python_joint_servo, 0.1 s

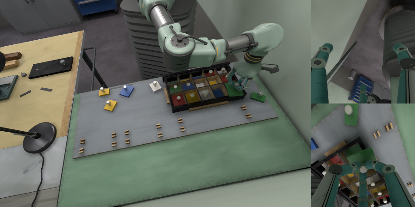R joints 78 59 -81 95 -131 108 -58, 498 -378 121, 0 0 -100, -51 -86 0, 14, tips 0 -14 146, 13 7 147, -14 8 146. L joints 158 12 -131 131 -60 85 -41, 264 158 353, -12 39 -91, 4 -92 -39, 142, tips 0 82 147, 71 -41 147, -71 -41 147. Torso joints 384. Base. Camera 347 -878 679, -26 45 -85, 93 34 -11
right.servo_j([1.359, 1.025, -1.412, 1.656, -2.295, 1.892, -1.018])
right.gripper.move(0.014)
right.move_thumb(0.000, -0.014, 0.146)
right.move_index(0.013, 0.007, 0.147)
right.move_middle(-0.014, 0.008, 0.146)
left.servo_j([2.765, 0.215, -2.282, 2.291, -1.044, 1.488, -0.708])
left.gripper.move(0.142)
left.move_thumb(0.000, 0.082, 0.147)
left.move_index(0.071, -0.041, 0.147)
left.move_middle(-0.071, -0.041, 0.147)
torso.move(0.384)
base.move(0.000, 0.000, 0.000)

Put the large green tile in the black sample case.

right.servo_j([1.356, 0.979, -1.429, 1.685, -2.288, 1.870, -1.088])
right.gripper.move(0.000)
right.move_thumb(0.000, -0.003, 0.140)
right.move_index(-0.004, -0.002, 0.137)
right.move_middle(0.002, -0.001, 0.137)
left.servo_j([2.766, 0.214, -2.281, 2.291, -1.043, 1.488, -0.708])
